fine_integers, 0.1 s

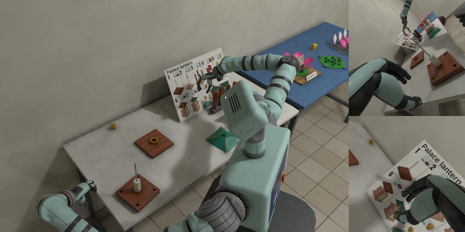R 434 -516 190, 3 16 -99, 100 -8 2, 30, tips 12 18 104, 18 61 106, 4 60 105. L 543 282 179, 2 -34 -94, -6 94 -34, 40, tips 13 -13 104, 18 -65 105, 4 -66 105. Base. Camera -27 749 1167, 34 -68 -66, -89 -46 2
43371,-51560,19047,-22318,-20592,-2012,3002,1232,1798,10439,1824,6078,10555,357,6042,10510,54345,28171,17924,-918,30834,-5437,3968,1267,-1322,10436,1768,-6548,10533,354,-6552,10533,0,0,0

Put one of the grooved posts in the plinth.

41255,-57359,19089,-23547,-18848,-2501,3020,1239,1777,10440,1821,6085,10553,303,6048,10482,54357,28171,17918,-916,30834,-5441,3958,1292,-1339,10441,1765,-6582,10456,351,-6545,10537,-4,11,2
